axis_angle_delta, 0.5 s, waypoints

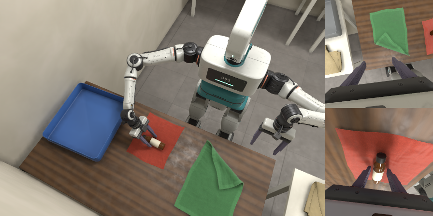R 498 -268 31, 1 52 -85, -100 2 0, 60. L 376 287 301, 21 -1 -98, -3 -100 0, 99. Base. Camera 917 47 1371, -42 -23 -87, -45 89 -2

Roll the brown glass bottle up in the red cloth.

right position: 0.7 0.0 4.0; rotation: -1.00 0.03 -0.01 6.2
left position: 5.2 -9.2 -5.3; rotation: -0.14 -0.38 -0.91 9.4; gripper: 4.6
base: 0.0 0.0 0.0
